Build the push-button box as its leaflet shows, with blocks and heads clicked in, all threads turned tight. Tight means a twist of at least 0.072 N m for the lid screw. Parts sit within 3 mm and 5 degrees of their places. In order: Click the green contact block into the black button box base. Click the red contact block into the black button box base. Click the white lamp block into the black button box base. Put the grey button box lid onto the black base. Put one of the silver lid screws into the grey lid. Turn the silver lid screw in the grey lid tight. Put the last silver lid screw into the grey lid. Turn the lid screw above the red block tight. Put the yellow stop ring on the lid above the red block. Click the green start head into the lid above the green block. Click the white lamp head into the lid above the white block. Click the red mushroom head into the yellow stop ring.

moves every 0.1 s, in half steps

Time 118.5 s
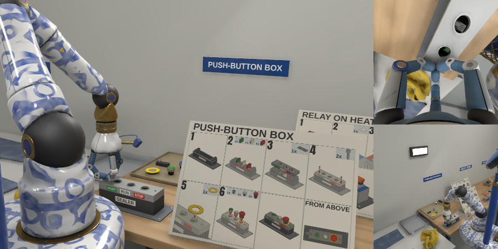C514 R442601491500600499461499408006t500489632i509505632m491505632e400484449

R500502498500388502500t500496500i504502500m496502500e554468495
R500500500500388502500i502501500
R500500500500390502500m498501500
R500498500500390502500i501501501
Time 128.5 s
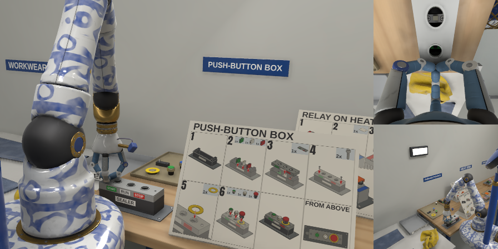C514 R443602491500600498416499446004t500490632i508505632m491505632e447472446

R498500500500588498500
R498500500500608498500t500503499i496498498m504497497e470498504
R500502500500610498500
R498502500500610498500t500504498i495498497m504496496
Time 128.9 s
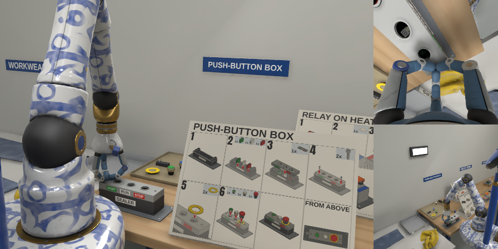C514 R443601491500600498401500513004t500490632i509504632m492505632e442472446

R498502500500610498500
R498502500500610498500t500505497i494497496m506496495
R500502502500610500500
R500502502500610500500t500506496i493496495m507495494
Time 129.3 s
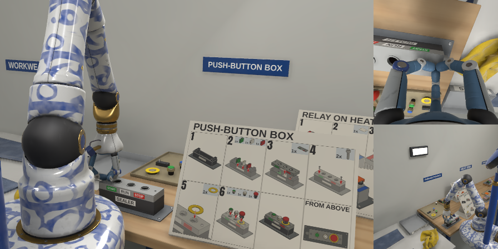C514 R442601491499600498440501580004t500490632i509504632m491505632e438472447

R500502502500612498500
R498502502500612498500
R500502502500610498500e468504504
R500502502500610498500
